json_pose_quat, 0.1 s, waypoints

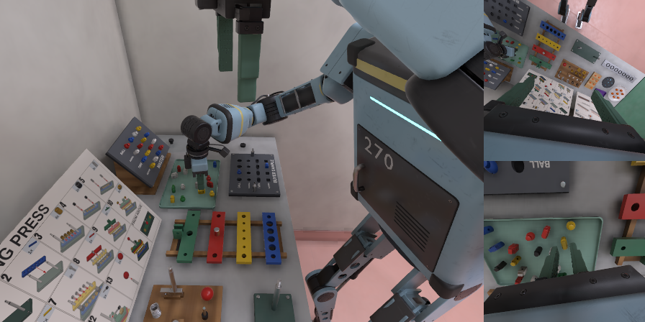R 466 -364 49, 0 0 -100, 5 100 0, 22. L 432 -13 524, 0 0 -100, 0 100 0, 110. Base. Camera 511 327 632, -21 -78 -58, -97 25 2
{"right": {"position": [0.466, -0.364, 0.049], "rotation": [0.002, 0.023, 1.000, -0.002], "gripper": 0.022}, "left": {"position": [0.432, -0.013, 0.524], "rotation": [0.002, -0.001, 1.000, 0.000], "gripper": 0.110}, "base": [0.000, 0.000, 0.000]}

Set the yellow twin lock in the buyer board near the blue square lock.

{"right": {"rotation": [0.003, 0.023, 1.000, -0.002]}, "left": {"position": [0.432, -0.013, 0.523], "rotation": [0.000, -0.001, 1.000, 0.000]}, "base": [0.001, -0.001, 0.000]}
